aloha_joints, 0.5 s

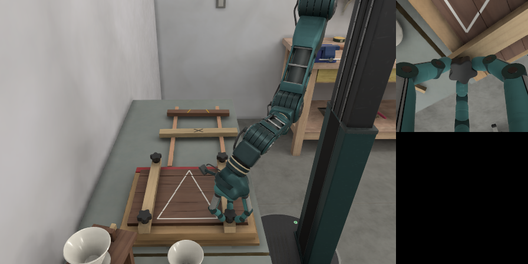R joints -64 29 74 -23 -70 -144, 340 445 106, -1 -1 -100, -87 -49 1, 31, tips 0 -24 151, 20 12 152, -21 12 152. Torso joints 811. Base. Camera 380 1050 739, 7 -85 -52, -100 -8 -1
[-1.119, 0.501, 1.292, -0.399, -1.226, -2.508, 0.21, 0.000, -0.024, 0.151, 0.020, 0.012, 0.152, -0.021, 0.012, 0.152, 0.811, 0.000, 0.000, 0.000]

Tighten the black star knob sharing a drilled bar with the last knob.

[-1.174, 0.629, 1.063, -0.674, -1.498, -1.852, 0.10, 0.000, 0.004, 0.136, -0.016, -0.009, 0.124, 0.014, -0.008, 0.126, 0.811, 0.000, 0.000, 0.000]
